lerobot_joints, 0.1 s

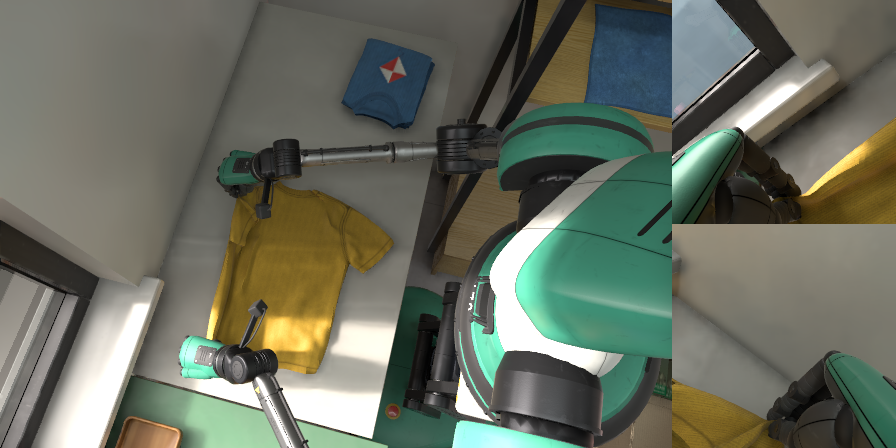R joints 20 23 -24 87 13 -58 25, 562 -203 96, 9 0 -100, 100 1 9, 0, tips 15 42 124, 22 52 126, 4 49 126, -13 47 122, -28 49 109. L joints 36 35 -64 88 5 -53 67, 538 138 58, 17 1 -99, -99 -3 -17, 0, tips 15 -38 125, 22 -52 126, 6 -51 126, -13 -47 122, -27 -49 110. Torso joints 448. Base. Camera 247 195 1199, 8 -32 -94, -97 -24 0
{"right_j1.pos": 20.3, "right_j2.pos": 23.3, "right_j3.pos": -24.4, "right_j4.pos": 87.4, "right_j5.pos": 12.9, "right_j6.pos": -58.0, "right_j7.pos": 24.6, "right_grip.pos": 0, "right_thumb_x.pos": 15.2, "right_thumb_y.pos": 42.1, "right_thumb_z.pos": 124.4, "right_index_x.pos": 21.8, "right_index_y.pos": 52.4, "right_index_z.pos": 126.3, "right_middle_x.pos": 4.2, "right_middle_y.pos": 48.8, "right_middle_z.pos": 126.3, "right_ring_x.pos": -12.6, "right_ring_y.pos": 46.9, "right_ring_z.pos": 121.9, "right_little_x.pos": -27.7, "right_little_y.pos": 48.9, "right_little_z.pos": 109.4, "left_j1.pos": 35.9, "left_j2.pos": 35.0, "left_j3.pos": -64.5, "left_j4.pos": 88.0, "left_j5.pos": 4.5, "left_j6.pos": -53.3, "left_j7.pos": 67.5, "left_grip.pos": 0, "left_thumb_x.pos": 14.9, "left_thumb_y.pos": -37.5, "left_thumb_z.pos": 124.8, "left_index_x.pos": 21.8, "left_index_y.pos": -51.7, "left_index_z.pos": 126.1, "left_middle_x.pos": 6.1, "left_middle_y.pos": -50.8, "left_middle_z.pos": 125.9, "left_ring_x.pos": -12.6, "left_ring_y.pos": -47.3, "left_ring_z.pos": 121.8, "left_little_x.pos": -27.2, "left_little_y.pos": -48.8, "left_little_z.pos": 109.6, "t1.pos": 447.6, "forward.pos": 0.0, "left.pos": 0.0, "turn_left.pos": 0.0}

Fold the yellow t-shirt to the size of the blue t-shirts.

{"right_j1.pos": 13.6, "right_j2.pos": 25.6, "right_j3.pos": -23.4, "right_j4.pos": 93.2, "right_j5.pos": 9.8, "right_j6.pos": -52.7, "right_j7.pos": 26.6, "right_grip.pos": 0, "right_thumb_x.pos": 22.2, "right_thumb_y.pos": 86.9, "right_thumb_z.pos": 95.0, "right_index_x.pos": 18.3, "right_index_y.pos": 23.7, "right_index_z.pos": 111.0, "right_middle_x.pos": 5.2, "right_middle_y.pos": 33.4, "right_middle_z.pos": 117.3, "right_ring_x.pos": -12.6, "right_ring_y.pos": 46.8, "right_ring_z.pos": 121.9, "right_little_x.pos": -27.7, "right_little_y.pos": 48.9, "right_little_z.pos": 109.4, "left_j1.pos": 32.7, "left_j2.pos": 36.1, "left_j3.pos": -64.1, "left_j4.pos": 90.6, "left_j5.pos": -2.5, "left_j6.pos": -52.6, "left_j7.pos": 72.4, "left_grip.pos": 0, "left_thumb_x.pos": 21.7, "left_thumb_y.pos": -84.3, "left_thumb_z.pos": 95.3, "left_index_x.pos": 17.6, "left_index_y.pos": -22.2, "left_index_z.pos": 109.9, "left_middle_x.pos": 4.8, "left_middle_y.pos": -36.8, "left_middle_z.pos": 117.9, "left_ring_x.pos": -12.6, "left_ring_y.pos": -47.3, "left_ring_z.pos": 121.8, "left_little_x.pos": -27.9, "left_little_y.pos": -49.5, "left_little_z.pos": 109.5, "t1.pos": 447.7, "forward.pos": -0.1, "left.pos": 0.0, "turn_left.pos": 0.0}
